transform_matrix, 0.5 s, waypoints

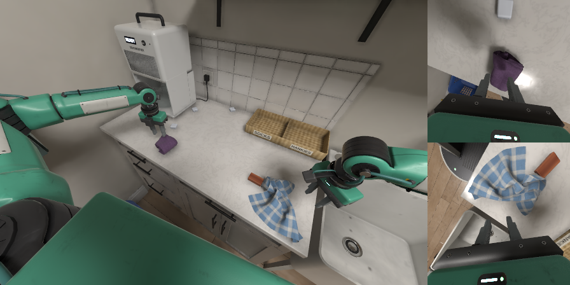R 429 -193 123, 1 0 -100, 79 61 1, 35. L 521 480 92, 1 0 -100, 12 -99 0, 39. Base. Head 22 46. Camera 129 31 577, 64 26 -72, 37 -93 0
right matrix: -0.609 0.793 0.005 0.429 0.793 0.609 0.005 -0.193 0.000 0.007 -1.000 0.123; gripper: 0.035
left matrix: 0.993 0.119 0.012 0.521 0.119 -0.993 0.004 0.480 0.013 -0.002 -1.000 0.092; gripper: 0.039
base: 0.000 0.000 0.000
head: 0.384 0.803

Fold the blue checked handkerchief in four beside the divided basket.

right matrix: -0.372 0.928 0.010 0.428 0.928 0.372 0.003 -0.215 -0.001 0.011 -1.000 0.118
left matrix: 0.961 0.277 0.009 0.485 0.277 -0.961 -0.005 0.310 0.007 0.008 -1.000 0.097
head: 0.382 0.803
